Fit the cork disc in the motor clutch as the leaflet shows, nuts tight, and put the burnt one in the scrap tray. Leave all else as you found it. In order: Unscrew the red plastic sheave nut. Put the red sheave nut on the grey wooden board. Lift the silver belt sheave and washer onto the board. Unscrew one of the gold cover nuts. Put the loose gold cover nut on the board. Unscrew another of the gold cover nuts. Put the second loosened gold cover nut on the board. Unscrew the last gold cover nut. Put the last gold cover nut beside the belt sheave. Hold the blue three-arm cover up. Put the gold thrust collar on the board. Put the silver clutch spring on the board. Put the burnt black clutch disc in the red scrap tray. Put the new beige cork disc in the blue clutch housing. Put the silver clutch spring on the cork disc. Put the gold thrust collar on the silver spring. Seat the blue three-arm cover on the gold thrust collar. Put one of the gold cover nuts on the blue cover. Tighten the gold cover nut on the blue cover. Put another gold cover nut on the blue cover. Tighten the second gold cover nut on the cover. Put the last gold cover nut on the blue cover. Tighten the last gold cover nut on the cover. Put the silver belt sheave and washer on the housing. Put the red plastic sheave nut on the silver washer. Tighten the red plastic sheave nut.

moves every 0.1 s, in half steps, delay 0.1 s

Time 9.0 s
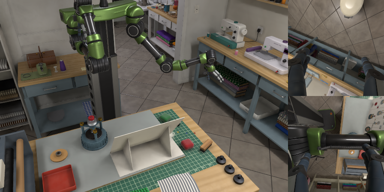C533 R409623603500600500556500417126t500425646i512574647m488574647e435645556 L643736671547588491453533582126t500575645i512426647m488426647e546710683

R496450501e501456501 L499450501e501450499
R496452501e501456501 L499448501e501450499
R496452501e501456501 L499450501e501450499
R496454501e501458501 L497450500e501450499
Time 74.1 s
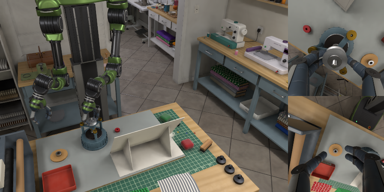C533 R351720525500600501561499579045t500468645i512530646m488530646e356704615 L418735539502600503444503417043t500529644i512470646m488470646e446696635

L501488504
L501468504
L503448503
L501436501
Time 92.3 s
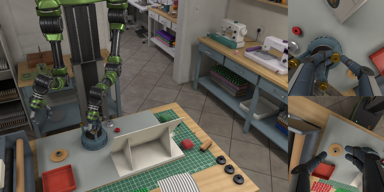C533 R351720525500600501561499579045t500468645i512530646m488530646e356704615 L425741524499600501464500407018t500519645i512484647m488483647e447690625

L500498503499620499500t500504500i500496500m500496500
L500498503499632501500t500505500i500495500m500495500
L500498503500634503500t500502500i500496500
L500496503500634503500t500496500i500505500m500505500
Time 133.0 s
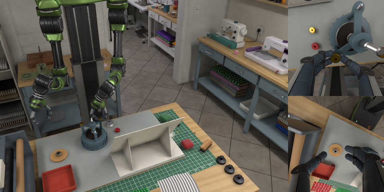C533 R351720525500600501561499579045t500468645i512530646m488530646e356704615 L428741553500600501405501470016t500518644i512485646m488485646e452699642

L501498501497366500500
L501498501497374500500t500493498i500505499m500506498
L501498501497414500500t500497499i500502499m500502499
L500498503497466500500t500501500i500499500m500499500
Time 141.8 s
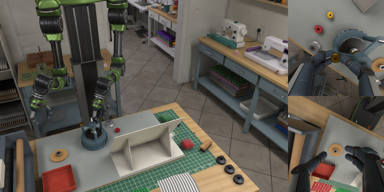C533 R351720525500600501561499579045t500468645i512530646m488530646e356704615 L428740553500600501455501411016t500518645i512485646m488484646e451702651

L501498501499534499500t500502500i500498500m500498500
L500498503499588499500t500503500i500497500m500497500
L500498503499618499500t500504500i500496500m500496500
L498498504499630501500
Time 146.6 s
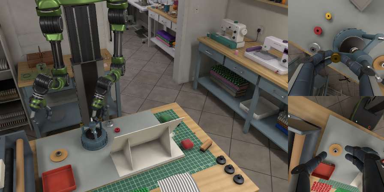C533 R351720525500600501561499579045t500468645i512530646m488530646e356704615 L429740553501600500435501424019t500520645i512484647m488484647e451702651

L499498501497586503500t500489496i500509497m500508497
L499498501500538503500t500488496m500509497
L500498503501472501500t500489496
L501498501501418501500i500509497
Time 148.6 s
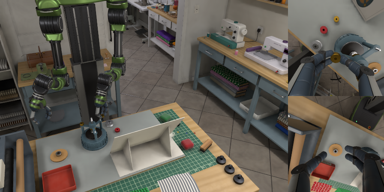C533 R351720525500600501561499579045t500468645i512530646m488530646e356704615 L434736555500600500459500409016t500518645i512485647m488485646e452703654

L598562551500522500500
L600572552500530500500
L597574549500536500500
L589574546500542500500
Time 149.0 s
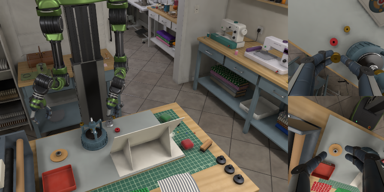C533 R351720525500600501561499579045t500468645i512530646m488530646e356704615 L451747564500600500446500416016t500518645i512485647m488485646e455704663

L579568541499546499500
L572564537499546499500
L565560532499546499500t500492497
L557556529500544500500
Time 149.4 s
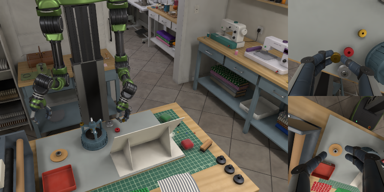C533 R351720525500600501561499579045t500468645i512530646m488530646e356704615 L465760571500600500425500434016t500518645i512485647m488485646e457705667

L544550524500538500500
L530544518500530500500
L515528511
L507512505501508499500
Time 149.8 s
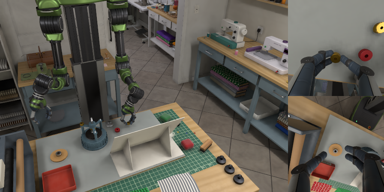C533 R351720525500600501561499579045t500468645i512530646m488530646e356704615 L473769575499600500412499452016t500518645i512485647m488485646e459705665

L501502501
hold
hold
hold
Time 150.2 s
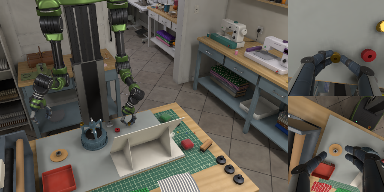C533 R351720525500600501561499579045t500468645i512530646m488530646e356704615 L473770575500600500411500454016t500518645i512485647m488485646e459704664

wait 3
L499508501
L499518501
L500522503
L501518501t500495498i500505498m500504498
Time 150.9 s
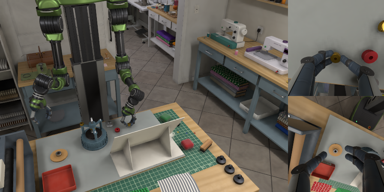C533 R351720525500600501561499579045t500468645i512530646m488530646e356704615 L473772575500600500411500454016t500518645i512485647m488485646e459704664

L501510501499498501500t500498500i500502500m500502500
L500504503499496501500t500501500i500499500m500499500
Lt500502500i500498500m500498500
L500500503t500503500i500497500m500497500
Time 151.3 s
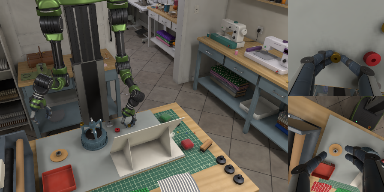C533 R351720525500600501561499579045t500468645i512530646m488530646e356704615 L473774575499600500412499452019t500519645i512484647m488484647e459704664

Lt500504500i500496500m500496500
Lt500507500i500491500m500491500
Lt500505500i500490500
L499496501t500500501i500494500m500498500
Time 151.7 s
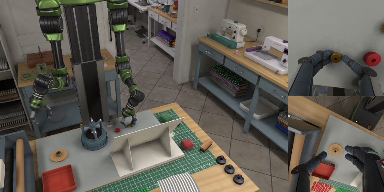C533 R351720525500600501561499579045t500468645i512530646m488530646e356704615 L473774575499600500412499452030t500525645i512478647m488477647e459704664

L499478501t500498500
L497458500i500501500
L483434494i500502500
L462418486500502500500
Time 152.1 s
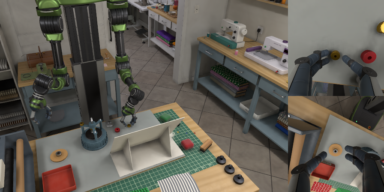C533 R351720525500600501561499579045t500468645i512530646m488530646e356704615 L473770575499600500412499452031t500524645i512475647m488477647e459704665

L439408475500506500500i500502500
L423406467500510500500
L414408463500516500500
L410412461500520500500
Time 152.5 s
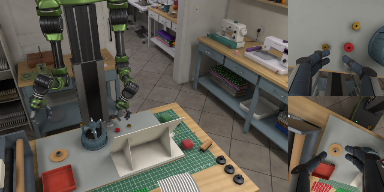C533 R351720525500600501561499579045t500468645i512530646m488530646e356704615 L462753570500600500410500456030t500524645i512477647m488477647e458704663

L407416461500526500500
L405418459500530500500
L401422458501536501500
L400424456501538501500
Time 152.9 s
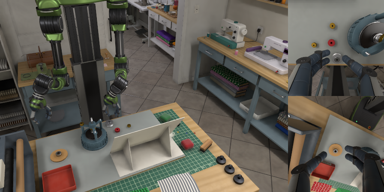C533 R351720525500600501561499579045t500468645i512530646m488530646e356704615 L445738562501600500404501471030t500524645i512477647m488477647e457703653

L401432458500542503500
L405438459499544501500
L408446462499546501500
L412454464500546500500
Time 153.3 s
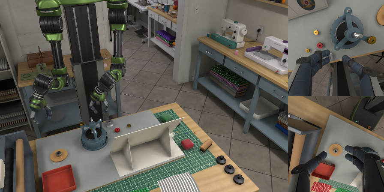C533 R351720525500600501561499579045t500468645i512530646m488530646e356704615 L427727554500600500400500497030t500524645i512477647m488477647e453698639

L415464464501546501500
L419474466501546501500
L423490467499546501500
L429506470499546501500
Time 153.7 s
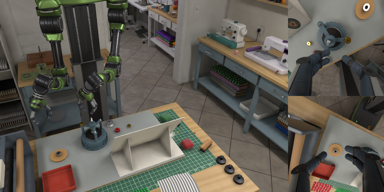C533 R351720525500600501561499579045t500468645i512530646m488530646e356704615 L412721546500600500403500526030t500524645i512477647m488477647e446690625

L443530476499546501500
L458548484500544500500
L478554493500534500500
L489546500499524501500
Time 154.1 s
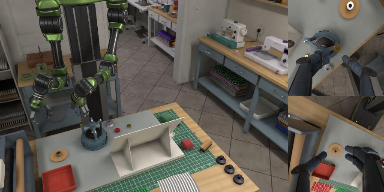C533 R351720525500600501561499579045t500468645i512530646m488530646e356704615 L402727542500600500415500552030t500524645i512477647m488477647e440683616

L499530501499514501500
L500516503
L500506503
hold
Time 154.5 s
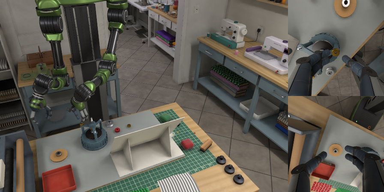C533 R351720525500600501561499579045t500468645i512530646m488530646e356704615 L401732541500600500419500559030t500524645i512477647m488477647e438681615

hold
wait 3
L504498504
hold
hold
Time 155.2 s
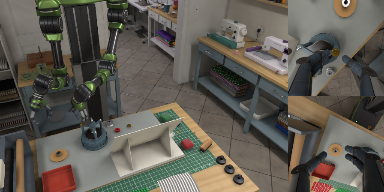C533 R351720525500600501561499579045t500468645i512530646m488530646e356704615 L401733541500600500419500559030t500524645i512477647m488477647e438681615

hold
L501516504
L501534504
L501542504500502500500
L500536503t500496500i500504500m500504500
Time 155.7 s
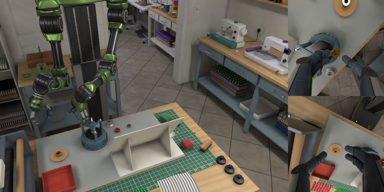C533 R351720525500600501561499579045t500468645i512530646m488530646e356704615 L401735542500600500419500559030t500524645i512477647m488477647e439682615

L500522503i500505500m500505500
L500512503t500495500i500505500m500505500
Lt500495500i500505500m500505500
Lt500496500i500504500m500504500
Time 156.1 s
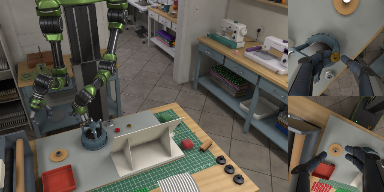C533 R351720525500600501561499579045t500468645i512530646m488530646e356704615 L401741542500600500420500560022t500520645i512481647m488481647e438681615

Lt500496499i500504499m500504499
Lt500489495i500509496m500509496
Lt500483492i500514494m500514494
L503498503500492500500t500483492
L501498501500452500500t500483493i500514495m500514495
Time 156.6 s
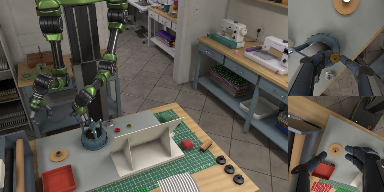C533 R351720525500600501561499579045t500468645i512530646m488530646e356704615 L401741542500600500420500560015t500517645i512484646m488484646e438681615

L501498501500408500500
L501496501500378500500
L503496503499368501500
L501498501499366501500
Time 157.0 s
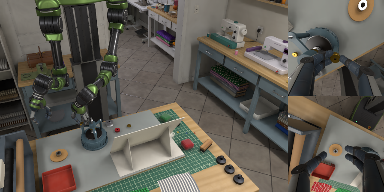C533 R351720525500600501561499579045t500468645i512530646m488530646e356704615 L401741541501600500402501519015t500516644i512485646m488484646e441687622

L503498503499366501500
L503498503499366501500
L503498503497372500500t500487495i500509497m500510497
L501498501496414501500t500495498i500503499m500503499
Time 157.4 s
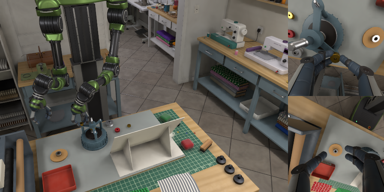C533 R351720525500600501561499579045t500468645i512530646m488530646e356704615 L401741541500600501420501440015t500517645i512486646m488485646e442694633

L501498501497466500500t500501500i500499500m500499500
L501498504499534499500t500502500i500498500m500498500
L501498504500588500500t500503500i500497500m500497500
L500498503500620500500t500503500i500496500m500496500
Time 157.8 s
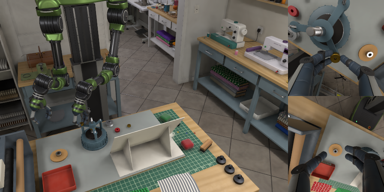C533 R351720525500600501561499579045t500468645i512530646m488530646e356704615 L402741541500600500441500419019t500519645i512484646m488483647e441695636

L500498503499632501500t500502500
L498498504499634501500t500502500
L498498504500634503500t500497500i500504500m500504500
L498496504501634501500m500505500
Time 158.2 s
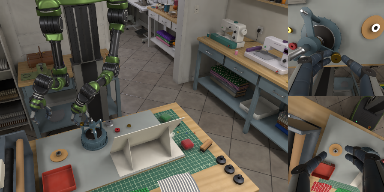C533 R351720525500600501561499579045t500468645i512530646m488530646e356704615 L402741541501600499401501483026t500522645i512480646m488479647e442691628

L501496504501626501500m500505500
L501496504501588501500t500496500i500503500m500503500
L500496506503536500500t500498499m500502499
L501498504503466500500t500491497i500508497m500507497
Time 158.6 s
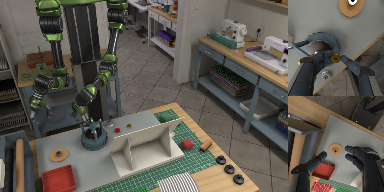C533 R351720525500600501561499579045t500468645i512530646m488530646e356704615 L401741541500600499416500555019t500519645i512483647m488484647e439683616

L501498501501412499500t500485494i500513495m500513495
L501498501500378500500t500483493i500514494m500515494
L501496501499368501500t500483493i500513495
L501496501499364501500
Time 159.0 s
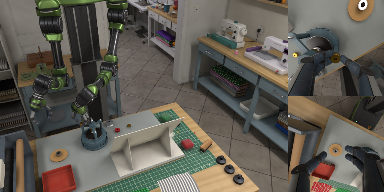C533 R351720525500600501561499579045t500468645i512530646m488530646e356704615 L401741541501600500402501519015t500517644i512486646m488485646e441687622

L501496501499364501500
L501496501499364501500
L501496501496372501500t500487495i500509497m500511496
L501496501496412501500t500496499i500503499m500504499
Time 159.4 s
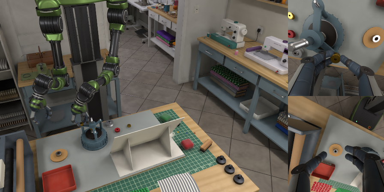C533 R351720525500600501561499579045t500468645i512530646m488530646e356704615 L402741541501600501420501440015t500517644i512486646m488485646e442694633

L500496503496466501500t500501500i500499500m500499500
L500496503497534500500t500502500i500498500m500498500
L500498503500588500500t500503500i500497500m500497500
L500498503500620500500t500503500i500497500m500496500
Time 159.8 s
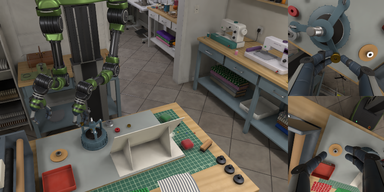C533 R351720525500600501561499579045t500468645i512530646m488530646e356704615 L402741541500600500441500420019t500520645i512484646m488483646e441696636

L500498503499630501500t500503500
L498496504499634501500t500502500i500496500m500497500
L498496504501634501500t500497500i500504500m500504500
L498496504501634501500i500504500
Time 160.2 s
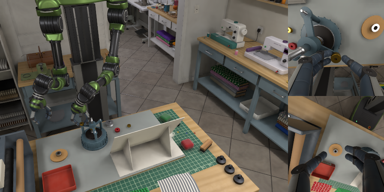C533 R351720525500600501561499579045t500468645i512530646m488530646e356704615 L402741541501600499401501483026t500523645i512481646m488480646e442691628

L501496504501626501500
L501496504501586501500t500496500i500503500m500503500
L501496504503536500500i500499500m500499500
L501498504503466500500t500501500i500501499m500501499
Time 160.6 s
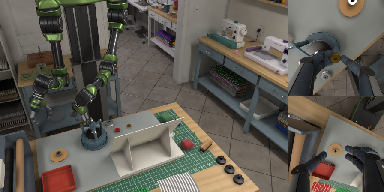C533 R351720525500600501561499579045t500468645i512530646m488530646e356704615 L401741541500600499416500555019t500519645i512483647m488483647e439683616

L501498501500412500500t500494498i500507498m500507498
L501498501500380500500t500487495i500513496m500513496
L501498501499368501500t500482492i500514495m500516494
L500498503499366501500m500514494
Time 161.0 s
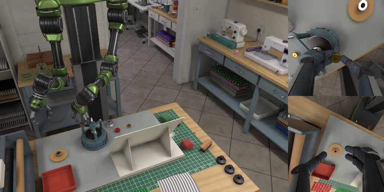C533 R351720525500600501561499579045t500468645i512530646m488530646e356704615 L401741541501600500402501519016t500518645i512486646m488485646e441687622

L500498503499364501500t500482492i500513495m500514494
L501498501499364501500t500483493
L501498501499372501500
L500496500496412501500
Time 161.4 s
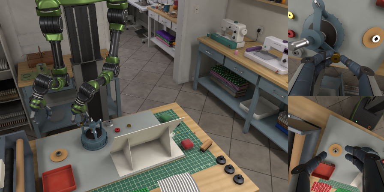C533 R351720525500600501561499579045t500468645i512530646m488530646e356704615 L402741541500600501420501440015t500517644i512486646m488485646e442694633

hold
L499498501497486500500
hold
hold
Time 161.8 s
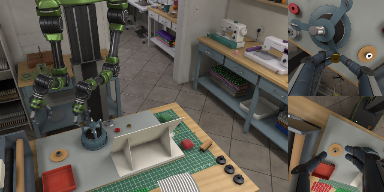C533 R351720525500600501561499579045t500468645i512530646m488530646e356704615 L402741541499600500449500414015t500517644i512486646m488485646e441696637

hold
L501496501499502499500t500487495i500510496m500511496
L501496501499512499500t500496499i500504499m500504499
L500498503500550500500t500501500i500499500m500499500
L500498503500592500500t500502500i500498500m500498500
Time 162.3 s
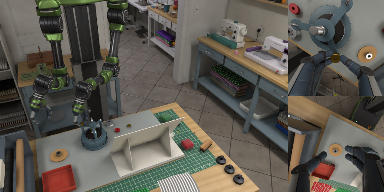C533 R351720525500600501561499579045t500468645i512530646m488530646e356704615 L402741541500600500448500415016t500517645i512485646m488484646e441696637

L500498503500620500500t500503500i500497500m500497500
L500498503499630501500t500503500i500497500m500496500
L498498504500634503500t500503500
L501498504500634503500t500497501i500504500m500504500
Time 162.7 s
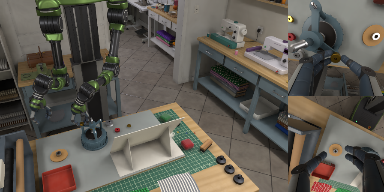C533 R351720525500600501561499579045t500468645i512530646m488530646e356704615 L401741541501600500407501463022t500521645i512482647m488481646e442693631

L500496506501634501500
L501496504501626501500i500504500
L500496506503588500500t500499500i500501500m500501500
L501496504503536500500t500495498i500504499m500503499
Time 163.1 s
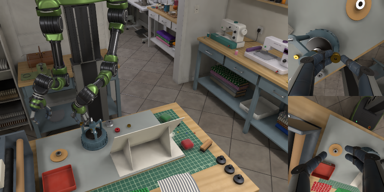C533 R351720525500600501561499579045t500468645i512530646m488530646e356704615 L401741541500600499410500543019t500519646i512484647m488484647e440684618

L501498504501468499500t500491496i500507497m500507497
L501498501500412500500t500489495i500510496m500509496
L501498501500378500500t500494498i500506498m500506498
L501498501499368501500
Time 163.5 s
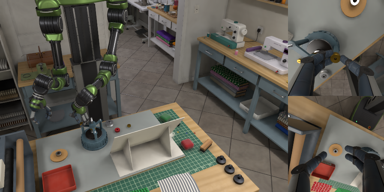C533 R351720525500600501561499579045t500468645i512530646m488530646e356704615 L401741541500600500408500538016t500517645i512485646m488484646e440685619

L501498501499366501500t500493498
L501498501499366501500t500492497i500506498m500507498
L501498501499366501500t500490496i500507497
L501498501497374500500t500492497i500506498m500506498
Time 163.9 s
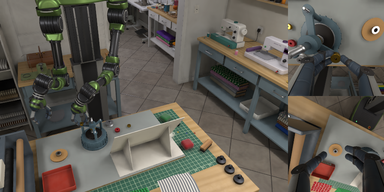C533 R351720525500600501561499579045t500468645i512530646m488530646e356704615 L401741541500600501409501458016t500518645i512485646m488484646e442693631

L501496501497414500500t500498499i500502499m500502499
L501496501497466500500t500501500i500499500m500499500
L500498503499534499500t500503500i500498500m500498500
L500498503499588499500t500504500i500497500m500497500
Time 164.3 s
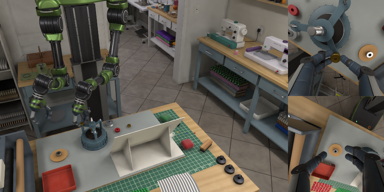C533 R351720525500600501561499579045t500468645i512530646m488530646e356704615 L401741541499600500446500416018t500519645i512484646m488483647e441696637

L500498503500620500500t500504500i500496500m500496500
L500498503499632501500
L500498503500634503500i500496500m500497500
L501498504500634503500t500497501i500504500m500504500
